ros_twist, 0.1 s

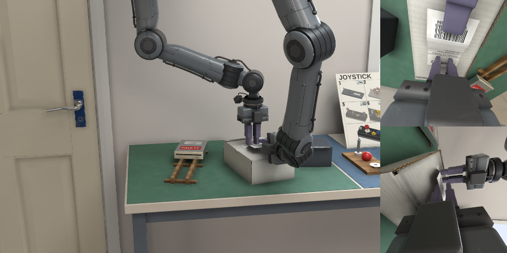R 278 -67 105, 30 94 -18, 6 17 98, 14. L 304 16 92, 0 0 -100, -95 30 0, 18. Base. Camera -772 -1145 584, 55 79 -27, 81 -58 -2

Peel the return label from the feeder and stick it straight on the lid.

right_twist: {linear: {x: 0.000, y: 0.000, z: 0.000}, angular: {x: 0.00, y: 0.00, z: 0.00}}
right_gripper: {position: 0.014}
left_twist: {linear: {x: 0.000, y: 0.000, z: 0.000}, angular: {x: 0.00, y: 0.00, z: 0.00}}
left_gripper: {position: 0.018}
cmd_vel: {linear: {x: 0.000, y: 0.000}, angular: {z: 0.00}}
